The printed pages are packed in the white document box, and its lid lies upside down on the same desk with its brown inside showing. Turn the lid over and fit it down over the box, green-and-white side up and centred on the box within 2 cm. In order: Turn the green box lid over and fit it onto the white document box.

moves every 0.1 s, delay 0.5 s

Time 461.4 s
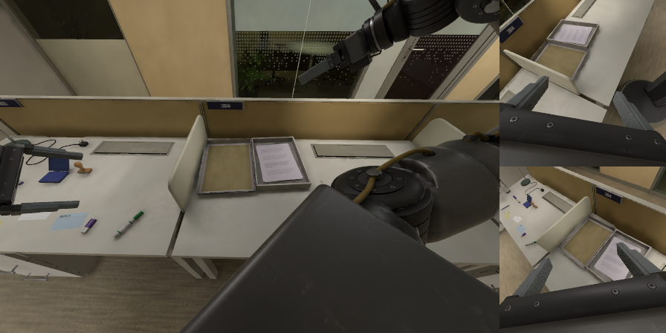C547 R542539367439565546561501579110e630527308 L404576308564562545530533411110e361540212

L500495500
hold
hold
hold
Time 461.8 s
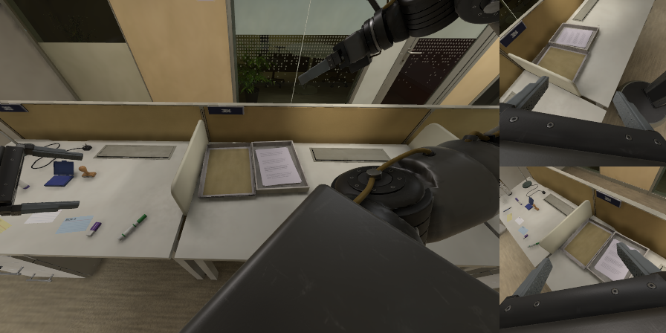C547 R542540368439565546561501579110e631527308 L404577308564562545531533411110e361541212

hold
hold
R499502501
R497508506499500500500
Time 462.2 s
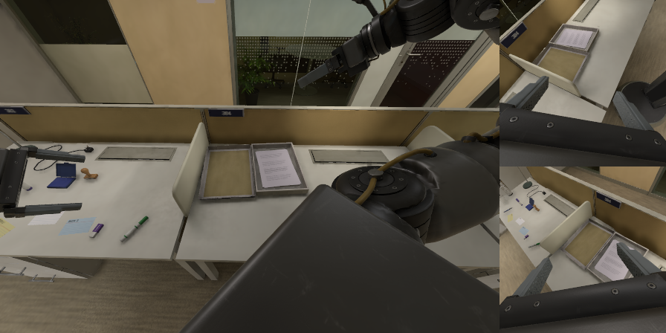C547 R542541368439565546561501579110e631527308 L404577308564562545531533411110e361540212

R494518512498500500500
R490528518497500499500e494513524
R485540522496500498500e490518533
R479550524495499497500e486523540
R474560523495498495500e481526544
R469570520495497493500e475529547
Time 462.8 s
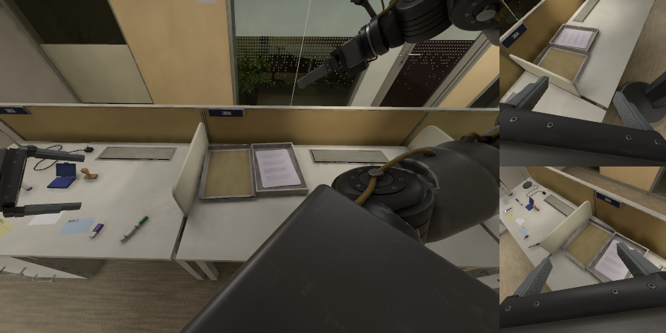C547 R541543369439565545561502579110e630528311 L404577308564562545531533411110e361540212

R464578514496495491500e469531548
R461583507497494488500e462532550
R460584498499492486500e456533548
R459585490501489484500e450533546 Le500501500
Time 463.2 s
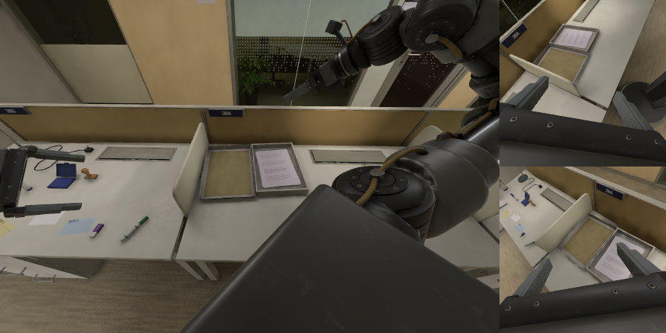C547 R533564379441571539560505580110e624537326 L404577308564562545531533411110e361540212

R462582483502487483500e447532541
R465574478505485482500e443528537
R470569474507483482500e442526531
R475560474508482483500e443522525
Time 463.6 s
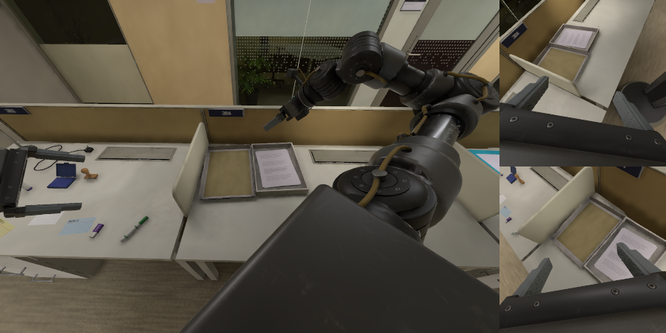C547 R519592383448579532555502584110e610550346 L404577308564562545531533411110e361540212

R479550475509482485500e447517520
R483541477509482487500e452514515
R487532481509484489500e457513510
R491525485508486491500e464510506
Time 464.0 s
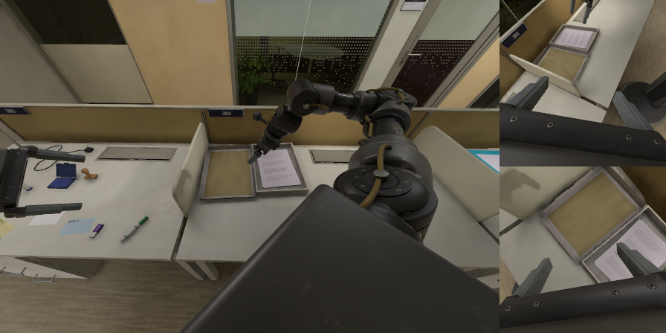C547 R503629374465590527532484593110e587562361 L404578308564562545531533411110e361540212

R493519488507489493500e471508505
R495512492505492495500e480505504
R498506495
hold
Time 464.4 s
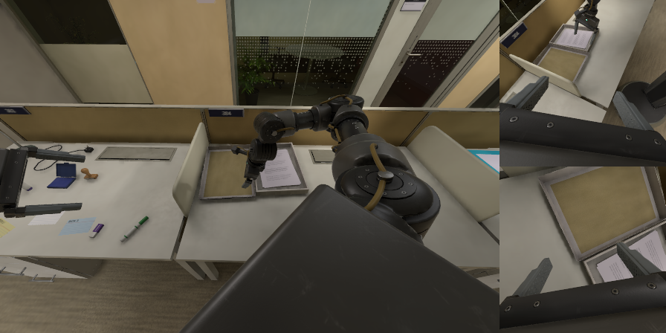C547 R496645366474592531507470595110e567569367 L404577308564562545531533411110e361540212

R501500499500500500500
R500499500
hold
hold
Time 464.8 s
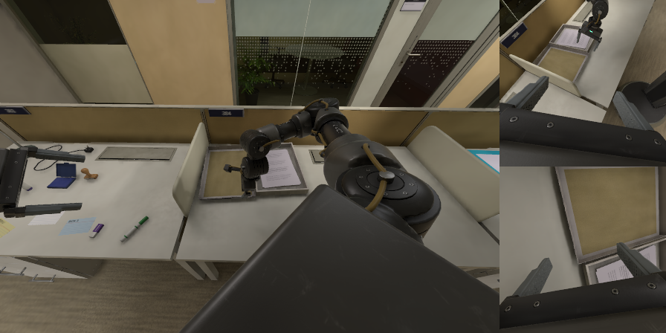C547 R493652362478591536490462592110e558571369 L404577308564562545531533411110e361540212

R500500500
R499501500500500500492
R497505500
R492511500499500502500
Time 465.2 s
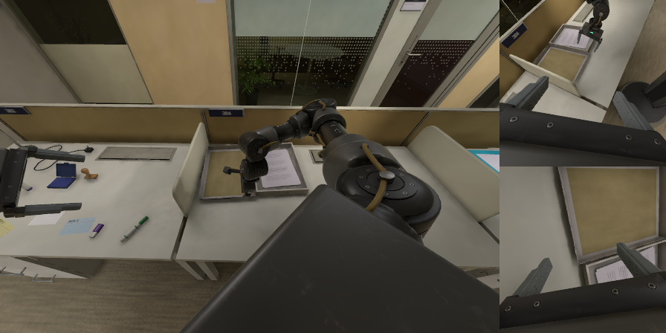C547 R493652362478591536490462592110e558571369 L404577308564562545531533411110e361540212

R486519501498500503500
R480526501498500504493
R475532501498500505500
R472535501498500505493
